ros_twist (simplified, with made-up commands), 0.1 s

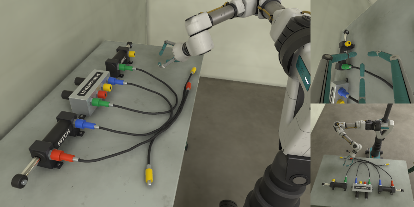R 507 -474 109, 61 -54 -57, -43 38 -82, 39, tips 0 -26 200, 22 13 200, -22 13 199. Base. Camera 295 543 644, 19 -77 -61, -97 -24 0

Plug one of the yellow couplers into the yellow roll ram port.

twist: {linear: {x: -0.158, y: -0.031, z: -0.004}, angular: {x: 0.15, y: 0.01, z: -0.85}}
gripper: {position: 0.038}
thumb: {thumb_x: 0.000, thumb_y: 0.000, thumb_z: 0.000}
index: {index_x: 0.000, index_y: 0.000, index_z: 0.000}
middle: {middle_x: 0.000, middle_y: 0.000, middle_z: 0.000}
cmd_vel: {linear: {x: 0.000, y: 0.000}, angular: {z: 0.00}}
